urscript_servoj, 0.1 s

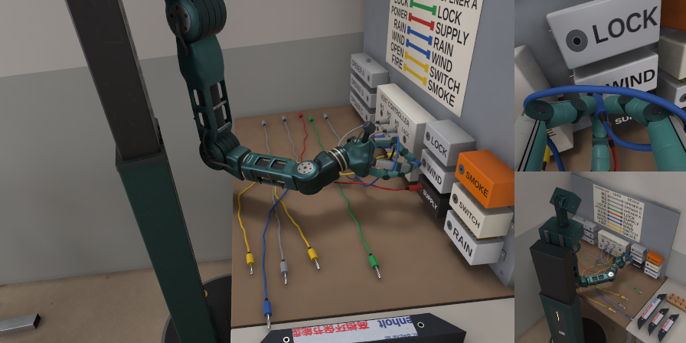R joints 51 -7 100 108 -55 34, 473 -260 129, 88 -44 -20, -45 -59 -67, 10, tips 0 -13 150, 11 7 150, -11 6 150. Torso joints 677. Base. Camera -55 -872 605, 21 83 -52, 94 -31 -11
servoj([0.8960, -0.1186, 1.7403, 1.8777, -0.9528, 0.5967])
rq_move(238)
set_thumb([0.000, -0.013, 0.150])
set_index([0.011, 0.007, 0.150])
set_middle([-0.011, 0.006, 0.150])
set_torso([0.677])
set_base([0.000, 0.000, 0.0000])

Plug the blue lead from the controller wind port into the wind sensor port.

servoj([0.8621, -0.0779, 1.7004, 1.8808, -0.9216, 0.5860])
rq_move(255)
set_thumb([0.000, 0.001, 0.142])
set_index([-0.010, -0.006, 0.136])
set_middle([0.009, -0.006, 0.136])
set_base([0.000, 0.000, 0.0003])
